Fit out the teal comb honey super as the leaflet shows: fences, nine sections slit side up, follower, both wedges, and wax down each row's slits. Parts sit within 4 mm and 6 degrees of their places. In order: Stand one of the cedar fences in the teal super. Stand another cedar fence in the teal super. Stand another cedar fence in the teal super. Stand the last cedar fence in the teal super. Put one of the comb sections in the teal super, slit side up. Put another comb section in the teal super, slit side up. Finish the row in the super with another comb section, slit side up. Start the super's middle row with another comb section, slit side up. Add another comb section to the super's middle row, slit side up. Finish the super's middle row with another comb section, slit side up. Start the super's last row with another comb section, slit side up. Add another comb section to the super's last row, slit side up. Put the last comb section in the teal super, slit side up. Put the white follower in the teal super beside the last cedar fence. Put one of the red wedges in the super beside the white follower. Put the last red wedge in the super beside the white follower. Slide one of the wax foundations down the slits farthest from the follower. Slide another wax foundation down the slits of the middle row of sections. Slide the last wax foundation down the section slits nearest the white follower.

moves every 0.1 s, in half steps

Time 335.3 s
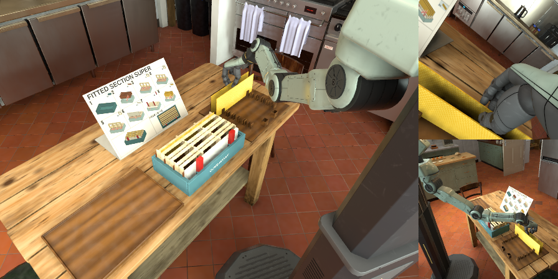C544 R531688551499600501424498565010t520542648i531572650m508570650r487548580e567628450

Ri500495500m500495500
Rt500503500i500495500m500496500
Rt500504500i500495500m500496500
Rt500505500i500495500m500497500
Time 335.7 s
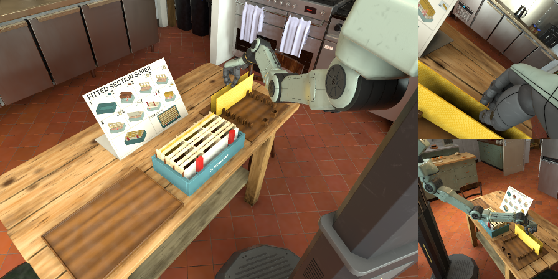C544 R531688551499600501424498565000t520545649i531566650m508565650r487548580e567628449

Rt500502499i500500499m500499499r500500499
R501500498t500504498i499499499m500498499r500500497
Rr500500496
Rt500506499i499497500m500496499r500500496
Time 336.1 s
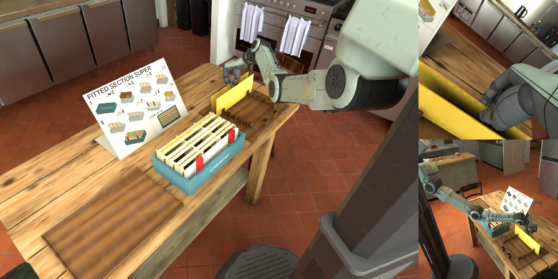C544 R531688551499600501424498565000t520546648i530565650m508564650r487548578e567628449

Rr500500496
Rr500500497
Ri500498499r500501497
hold
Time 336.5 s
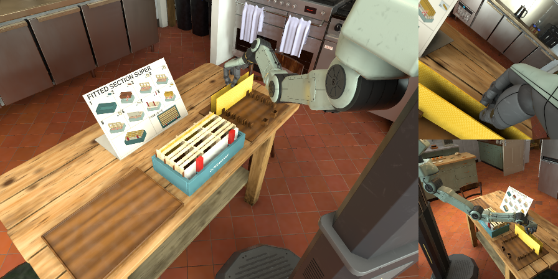C544 R531688551499600501424498565000t520546649i530564650m509564650r487549573e567628449

R500498500
R500484500
R500466500
R500440500
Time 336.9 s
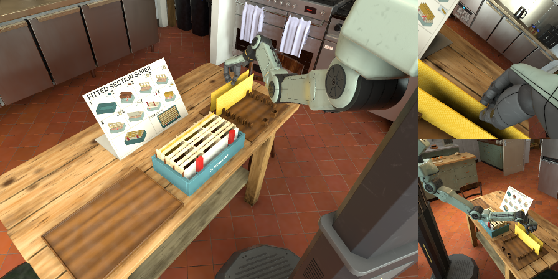C544 R531683551499600501424498565000t520547649i531564650m509564650r487549572e567629449

R500418500
R499402497m499496498r500501499
R496400489
R488418467
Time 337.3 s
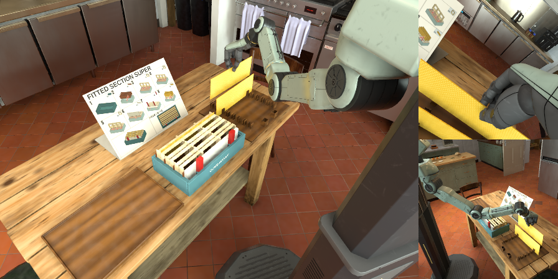C544 R531662549499600502424497565000t520547649i531565650m508564650r486550571e567627450

R478442446
R469464428
R465482415
R463496405
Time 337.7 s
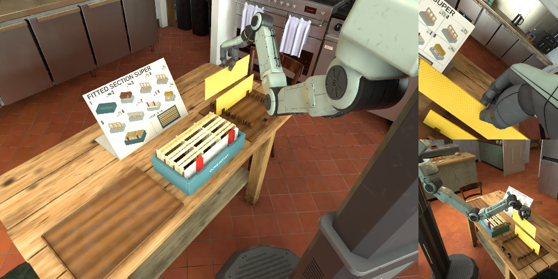C544 R525656536499600503424497565000t520547649i531565650m508564650r486550571e564637442

R461500400499500502500
R458502398
R459502396
R459502396
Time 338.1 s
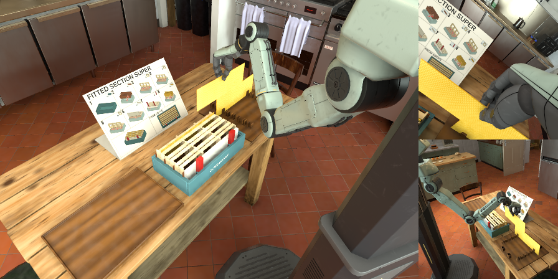C544 R515655511498600504424496565000t520547649i531565650m508564650r486550571e561649428

R459502396499498502500
R459502396
R457502395
R459502396
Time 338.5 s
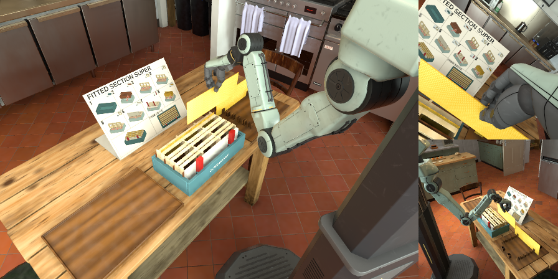C544 R506655488497600504424495565000t520547649i531565650m508564650r486550571e558658414

R459502396499500502500
R459502396
R459502396
R459502400
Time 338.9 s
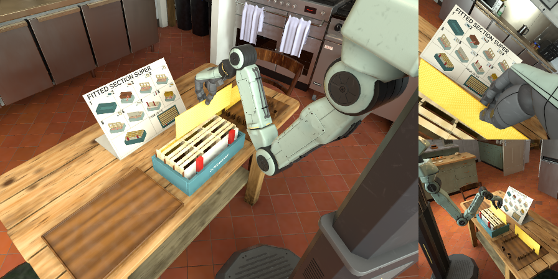C544 R497655465496600505424494565000t520547649i531565650m508563650r486550571e556664400

R462504407
R469506424
R479512449500498500500
R489514472
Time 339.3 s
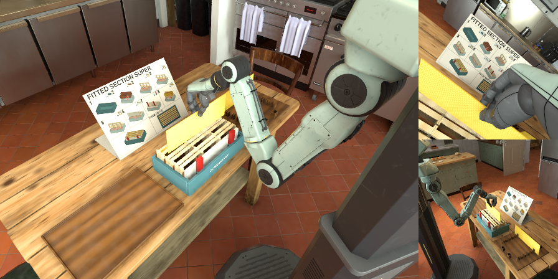C544 R491657451496600505424494564000t520547649i531565650m508563650r486550571e556667390

R496508489
hold
hold
hold
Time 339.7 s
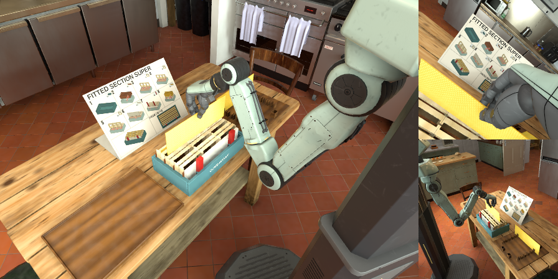C544 R491658450496600505424494564000t520547649i531565650m508563650r486550571e556667389

R499502502498498499500
R499506502496496498500
R499510502498494499500
R500512500498494499500
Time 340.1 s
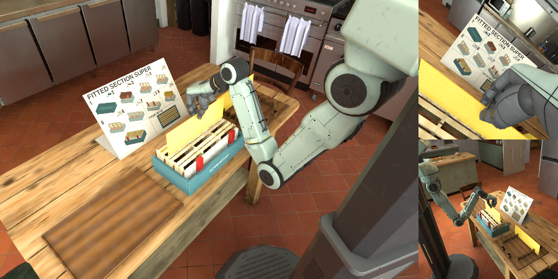C544 R491659451497600503422495562000t520547649i531565650m508563650r486550571e556667390

R501510498
R500506500
hold
hold
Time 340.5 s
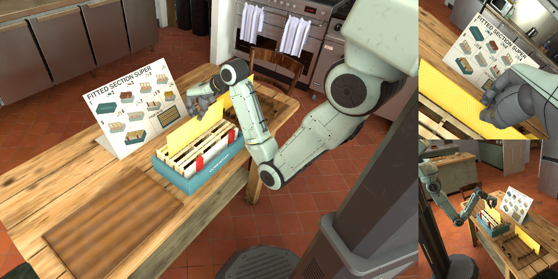C544 R491661450497600503421496561000t520547649i531565650m508563650r486550571e557667389

hold
R500502500
R500504500
R502506501
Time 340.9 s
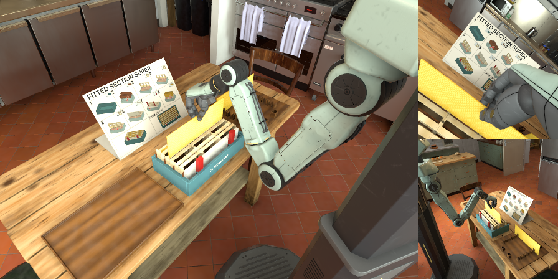C544 R491662450497600503421496561000t520547649i531565650m508563650r486550571e557667389

R502508501
R500512500
R500514500
R500510500
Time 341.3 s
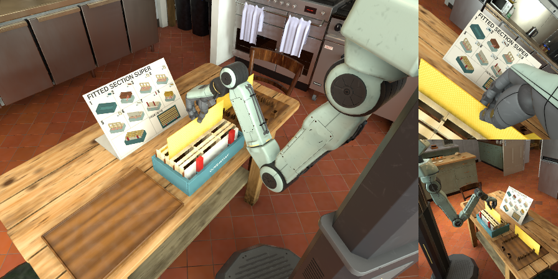C544 R491664451497600503421496561000t520547649i531565650m508564650r486550571e558668387

hold
hold
hold
R501510498
R501522498
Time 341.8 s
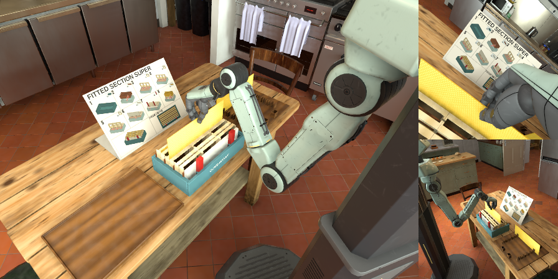C544 R491664451497600503421496561000t520547649i531565650m508564650r486550571e559668386

R500540500
R500552500
R500558500
R500556500502500501500
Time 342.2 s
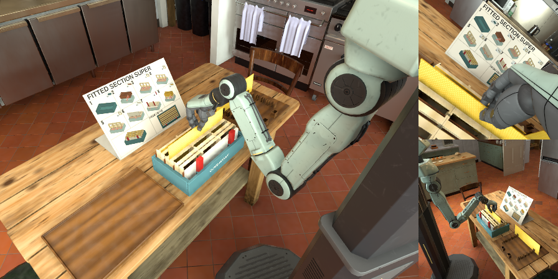C544 R491676451497600502421496561000t520547649i531565650m508563650r486550571e564670381

R503544499
R503528499
R500518500
R500512500
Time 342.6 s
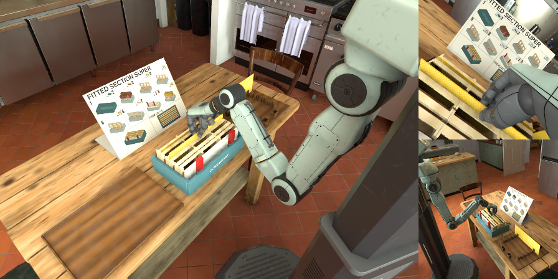C544 R491683450497600503421496561000t520547649i531565650m508563650r486550571e567671377

hold
hold
hold
Rt500505499i500499500m500497499
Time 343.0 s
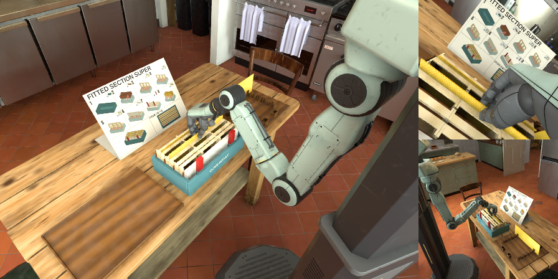C544 R491684451497600503421496561000t520547649i531565650m508563650r486550571e567671377

Rt500502500m500499500
Rt500499500i500500499m500501500
Ri500501500
Rt500499500i500501500
